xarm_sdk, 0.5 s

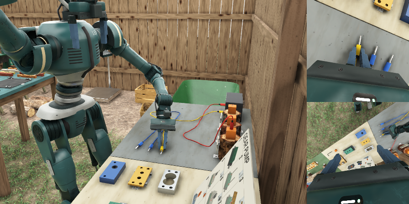R 371 -198 501, 0 0 -100, 0 100 0, 110. L 461 86 18, 26 -50 -82, -89 -46 0, 12. Base. Camera 1039 -828 626, -53 78 -35, 83 56 -1
right.set_servo_cartesian([371.4, -198.4, 500.8, 180.0, 0.0, -180.0])
right.set_gripper_position(850)
left.set_servo_cartesian([461.5, 85.8, 18.1, -179.9, -34.5, -62.9])
left.set_gripper_position(94)
base.move(0.0, 0.0, 0.0)

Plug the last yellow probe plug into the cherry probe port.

right.set_servo_cartesian([371.2, -198.3, 500.8, 180.0, 0.0, -180.0])
left.set_servo_cartesian([481.9, 107.8, 98.9, -179.5, -23.7, -71.1])
left.set_gripper_position(4)
base.move(0.1, 0.0, 0.0)
